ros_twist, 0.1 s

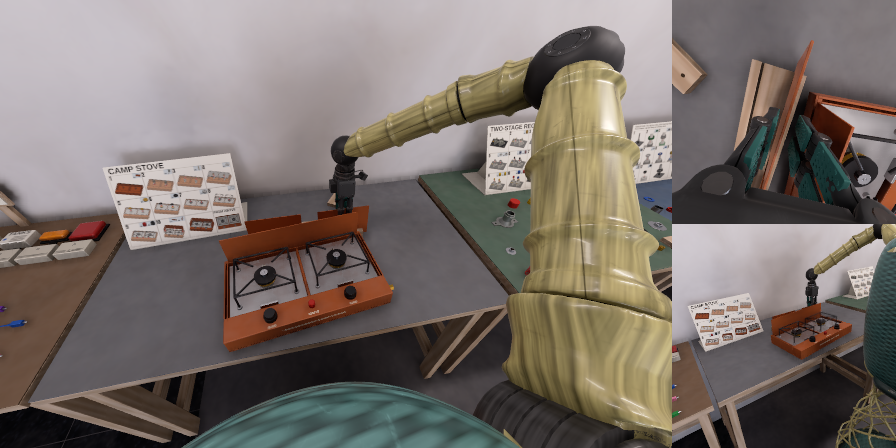R 771 -262 131, 0 0 -100, -99 11 0, 24. Base. Head -18 43. Camera 129 -26 695, 70 -23 -68, -31 -95 0

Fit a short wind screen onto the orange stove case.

twist: {linear: {x: 0.000, y: 0.000, z: 0.000}, angular: {x: -0.04, y: 0.02, z: 0.00}}
gripper: {position: 0.000}
cmd_vel: {linear: {x: 0.000, y: 0.000}, angular: {z: 0.00}}
head: {pan: 0.00, tilt: 0.00}
